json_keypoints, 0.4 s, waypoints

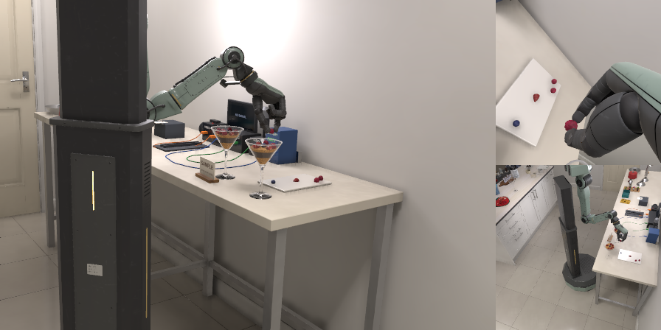R 268 -410 208, -24 -24 -94, 66 -75 2, 3, tips 20 41 149, 21 73 150, 8 52 88, -13 48 78. Base. Camera -1435 -651 478, 96 18 -23, 19 -98 5
{"arm": {"points": [297.7, -381.6, 321.1, 260.7, -401.8, 208.2, 276.0, -419.0, 208.6], "thumb": [19.9, 40.8, 148.8], "index": [21.1, 73.3, 149.6], "middle": [8.4, 52.4, 87.6], "ring": [-13.4, 48.3, 77.8]}, "base": [0.0, 0.0, 0.000]}

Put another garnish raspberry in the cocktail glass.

{"arm": {"points": [240.7, -354.8, 335.9, 211.8, -385.6, 223.1, 229.8, -396.5, 223.5], "thumb": [20.3, 41.9, 148.5], "index": [20.9, 72.2, 150.1], "middle": [8.4, 52.3, 87.4], "ring": [-13.4, 48.3, 77.7]}, "base": [0.2, 0.0, 0.000]}
